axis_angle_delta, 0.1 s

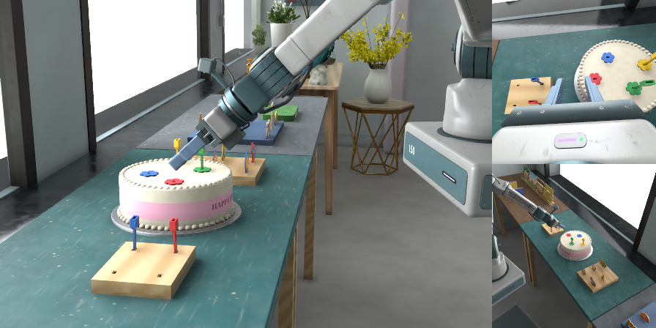R 627 67 147, 71 -17 -68, -23 -97 -1, 42. Camera 596 1168 429, -7 -96 -26, -100 7 0

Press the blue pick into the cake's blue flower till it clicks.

position: 1.8 4.7 -1.7; rotation: 0.04 1.00 -0.02 0.9
